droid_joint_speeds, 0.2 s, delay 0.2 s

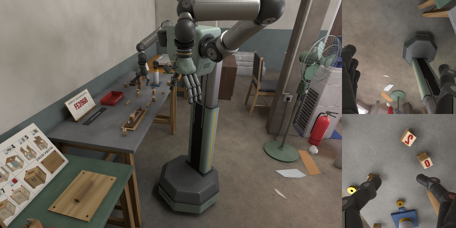R joints 78 132 -113 125 -58 -13 137, 98 -556 113, 0 -3 -100, 51 -86 3, 56, tips 0 -38 145, 23 103 129, 0 36 147, -23 102 129. L joints 160 55 -142 119 -85 34 -132, 418 362 431, 1 0 -100, 0 -100 0, 126, tips 0 76 145, 23 -74 147, 0 -74 147, -23 -74 147. Torso joints 864. Base. Camera 900 924 757, -52 -69 -50, -80 60 0

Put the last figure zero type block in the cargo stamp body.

[-0.06, -0.32, -0.09, -0.44, 0.18, 0.20, -0.84, 0.55, 0.000, 0.000, 0.000, 0.000, 0.000, 0.000, 0.000, 0.000, 0.000, 0.000, 0.000, 0.000, 0.00, 0.01, 0.00, 0.01, 0.00, -0.01, 0.00, 0.00, 0.000, 0.000, 0.000, 0.000, 0.000, 0.000, 0.000, 0.000, 0.000, 0.000, 0.000, 0.000, 0.004, 0.000, 0.000, 0.00]
